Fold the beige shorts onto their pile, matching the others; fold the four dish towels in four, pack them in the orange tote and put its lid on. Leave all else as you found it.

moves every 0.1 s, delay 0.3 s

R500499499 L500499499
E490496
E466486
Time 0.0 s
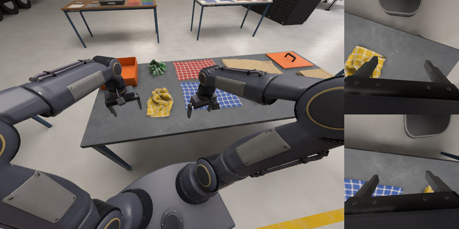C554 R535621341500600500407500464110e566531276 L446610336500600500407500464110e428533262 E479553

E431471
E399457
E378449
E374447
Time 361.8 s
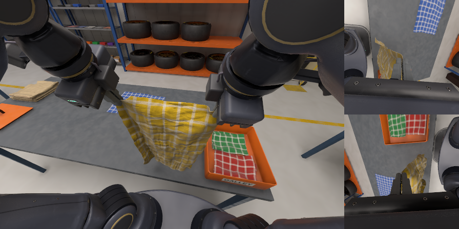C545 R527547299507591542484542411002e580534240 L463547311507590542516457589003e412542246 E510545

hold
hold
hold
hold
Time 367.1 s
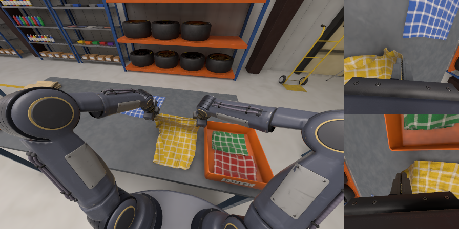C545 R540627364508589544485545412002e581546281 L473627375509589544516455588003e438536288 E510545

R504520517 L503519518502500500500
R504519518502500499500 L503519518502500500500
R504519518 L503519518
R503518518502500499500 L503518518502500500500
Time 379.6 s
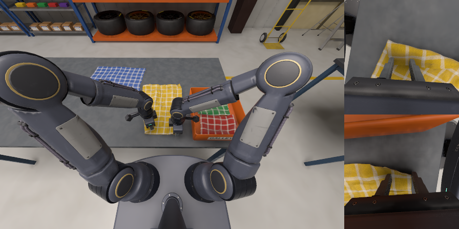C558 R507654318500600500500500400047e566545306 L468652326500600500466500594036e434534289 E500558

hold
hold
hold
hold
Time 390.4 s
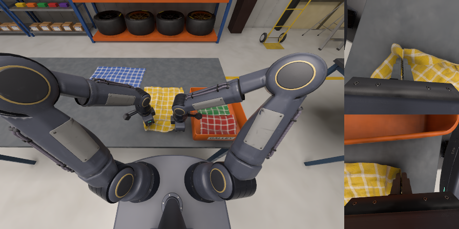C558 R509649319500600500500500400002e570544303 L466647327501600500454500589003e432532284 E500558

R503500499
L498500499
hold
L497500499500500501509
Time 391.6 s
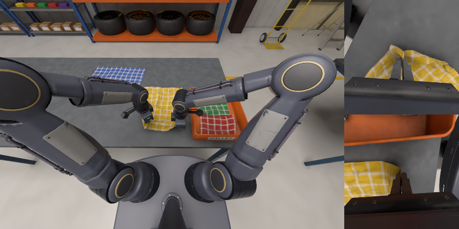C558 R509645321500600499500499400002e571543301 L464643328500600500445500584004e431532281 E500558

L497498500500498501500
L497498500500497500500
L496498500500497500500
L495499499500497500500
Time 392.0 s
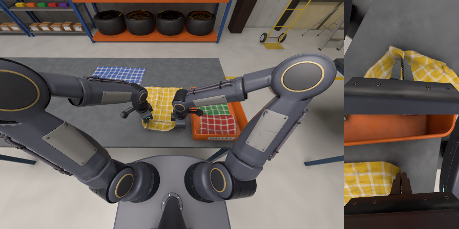C558 R509645321500600499500499400002e571543301 L463643329499600500444499583004e430532281 E500558

L495499500500497500500
L495498500500497500500
L494498500
L493498500500498500497
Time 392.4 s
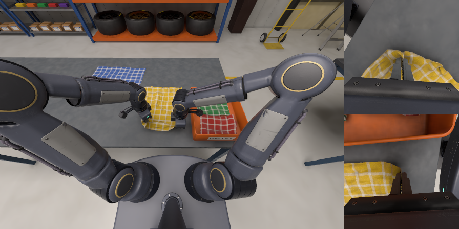C558 R509645321500600499500499400002e571543301 L461642329499600500440500580004e430531280 E500558

L493498500500497500500
L494498500500497500500
L496499500500498500509
hold
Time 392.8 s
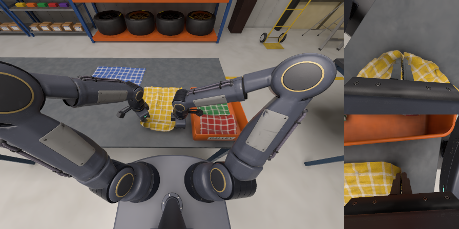C558 R509645321500600499500499400002e571543301 L459642329499600500438500578004e429531279 E500558

hold
hold
hold
hold
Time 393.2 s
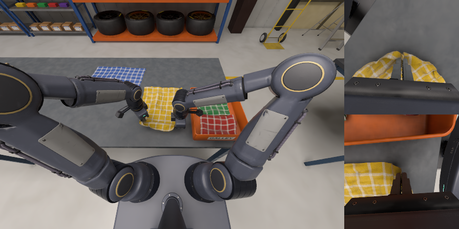C558 R509645321500600499500499400002e571543301 L457642330500600500436500577003e428531279 E500558

R500495502 L499496500501493500490
R500490504 L497493501501487500500
R500488505 L496492502500484500500
R501489505 L496492503500483500500
R500489506500501500500 L496492503500483501500
R500489506 L497491503500483500500
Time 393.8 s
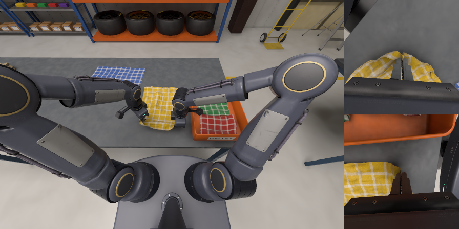C558 R509643322500600499500499400002e571542301 L457640330500600500429499571003e428531278 E500558

R500490506 L497492503500483500500
R501491506 L497492504500483500500
R500490506501501500500 L497492504500483500500
R500490507 L497492504501483500500
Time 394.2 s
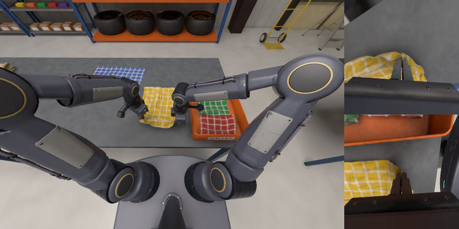C558 R509639325500600499499499400002e572542299 L455637332499600500414499552003e428531276 E500558

R500491506 L497492503501483500500
R500491507 L497493504500483500500
R500491507 L498493505500483500500
R500491507 L498492505500483500500
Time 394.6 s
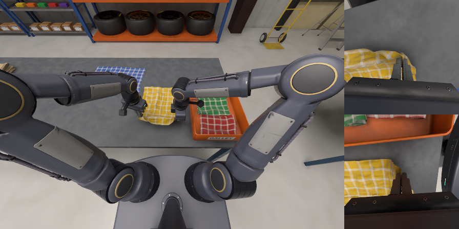C558 R509635328500600500498500400002e573541298 L454634334499600500404499529003e428530275 E500558

R500491506500501500500 L497492505500483500500
R500491506 L497492505500483500500
R500492507 L498492506500483500500
R500493508 L498492506500483500500
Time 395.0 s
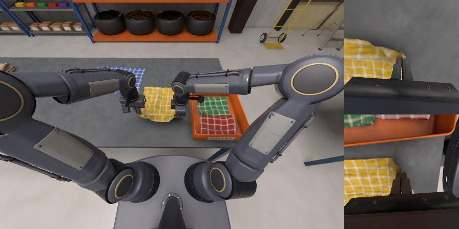C558 R509632331500600500498500400002e573541298 L453631336500600500400500505003e428530274 E500558

R500492508 L498492506500482500500
R500492508 L498493506500483500500
R500493507 L498493507500483500500
R500494507500501500500 L498493507500483500500
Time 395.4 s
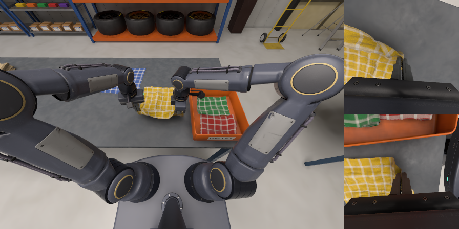C558 R509628334500600500497500400002e573541298 L452628339500600500402500480003e429530275 E500558

R500493508 L499493507500483500500
R500494508 L499494507500483501500
R500494508 L499495507500482501500
R500495508 L499495507500482500500
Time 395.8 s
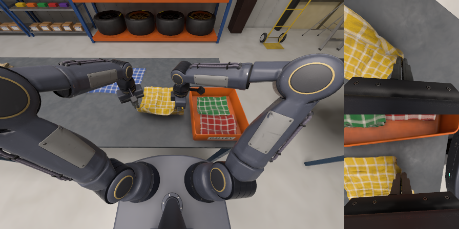C558 R509626338500600500497500400002e572542299 L451625342500600500410500456003e430530276 E500558

R500495508 L499495507501482500500
R501495508 L499495507501482500500
R501495509500501500500 L500495508500482500500
R500495509 L500495508500482500500
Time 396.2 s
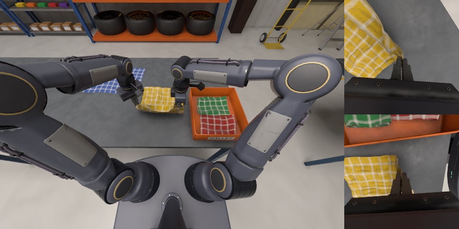C558 R509623341500600500496500400002e572542300 L450623345499600499424499435003e432530277 E500558

R500496509 L499496509500483500500
R500496508 L499496508500482500500
R501496509 L499496509500482500500
R501496509 L500496509500482500500
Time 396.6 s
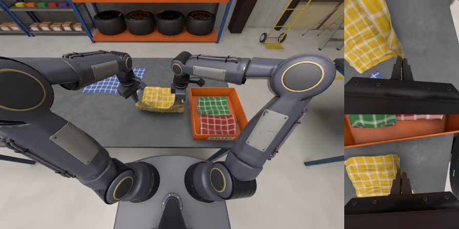C558 R509621345500600500496500400002e571543302 L450621349500600499443499418003e433530279 E500558

R501497509e500506507 L500496509501482500500
R500497509501501500500 L500497509501482500500
R500497509 L500497509500482500500e511502508
R500497509 L500497509500483500500
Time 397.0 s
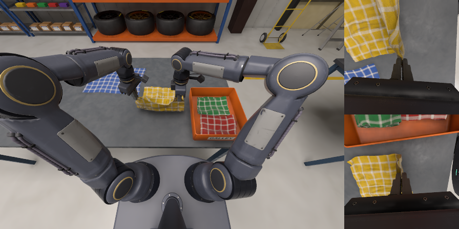C558 R509620349500600500496500400002e570544303 L450620353500600499466499406003e436531282 E500558

L500498505500490500500
L500499501500496500500
R500499499
L500499499
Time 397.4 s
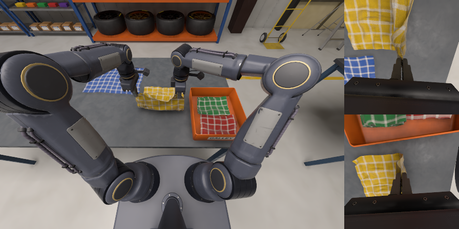C558 R509619353500600500495500400002e570546306 L450619357500600499491499400003e439531285 E500558

hold
hold
hold
R501500501497500500500 L499500501498500500500
R502500504495500500500 L499500504496500500500
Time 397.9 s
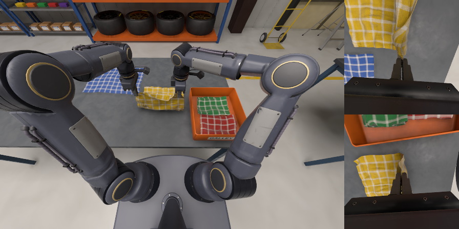C558 R509619354500600500495500400002e570546306 L450619357500600499494499400003e439531285 E500558

R502501506494500500500 L498501506494500500500
R502500505494500500500 L498501505494500500500
R502500504494500500500 L498500504495500500500
R502500504494500500500 L498500504495500500500
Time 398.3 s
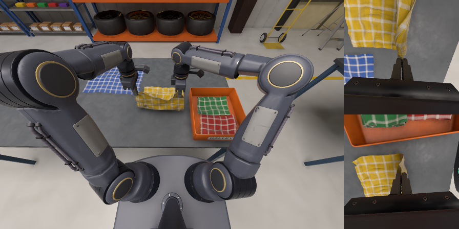C558 R510619355500600496495496400002e569547308 L449619359500600495494495400003e440532287 E500558

R502501505494500500500 L498500505494500500500
R503500506494500500500 L498500506494500501500
R502500505495500500500 L498500505495500501500
R502499504495500500500 L498500504495500500500
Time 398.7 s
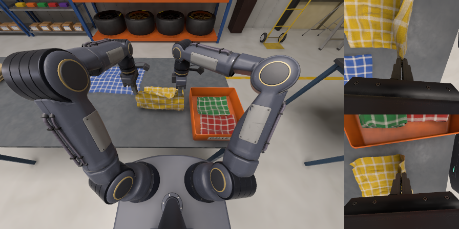C558 R510619358500599487495487401002e568551312 L448619361500599487494487401003e442535293 E500558

R502500502
hold
hold
hold
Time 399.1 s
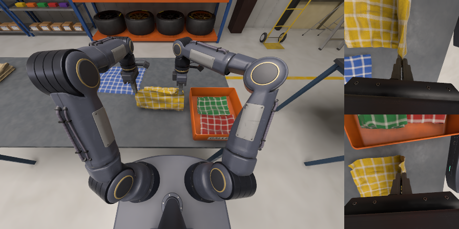C558 R511619360500598479495479402002e566554315 L447620363500598480494480402003e444539299 E500558

hold
hold
R500499499
hold
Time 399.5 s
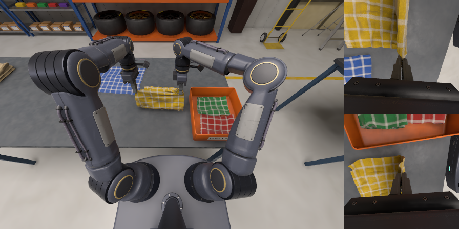C558 R511620360500598479495479402002e566555316 L447620363500598480494480402003e444539300 E500558

R500500501 L500500501
R501502507 L500502508
R501505514 L500504514
R501507517 L500507517499500501500
R501508517 L500508517
R501508516 L501508517
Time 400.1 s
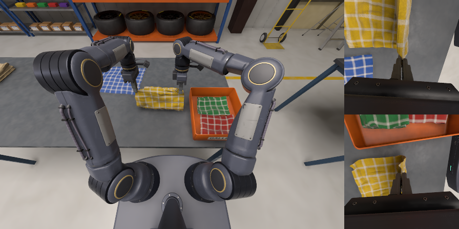C558 R511620362500598479495479402002e565555317 L448620366500598480494480402003e444540301 E500558

R501509516500500499500 L501508516
R501510516 L501510516500499500500
R501510515 L500511516
R501511515 L500512515501500500500
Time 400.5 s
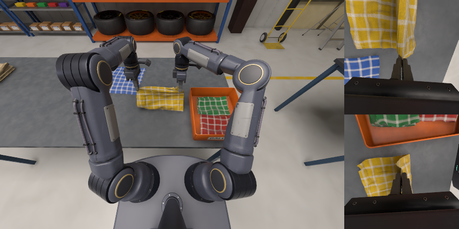C558 R511624370500598479495479402002e562560321 L448624373499598479494479402003e446545308 E500558

R501513516501501500500 L501512515
R502514515 L501513515502500500500
R502515515502500500500 L500515515
R501516515 L500516515
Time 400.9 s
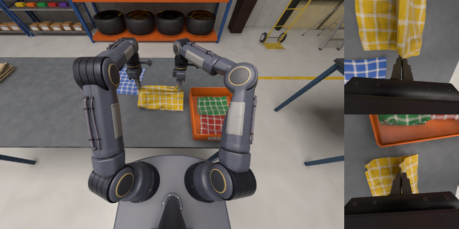C558 R512629376500598479495479402002e558565325 L448629380500598479495479402003e448551315 E500558

R501516514 L500517514501500500500
R501517514501500500500 L501517514502500500500
R501518513502500500500 L501517513
R501517513503500500500 L500516513503500501500
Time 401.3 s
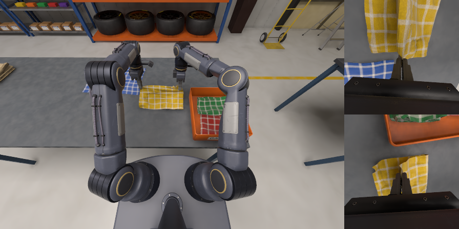C558 R512635383500598481494481402002e555571328 L448635387500598480495480402003e448558321 E500558

R501516512503500500500 L500516512503500501500
R502516512503500499500 L501516512504500500500
R502517512504500499500 L501518512504500500500
R501517511504500500500 L500517511503500500500
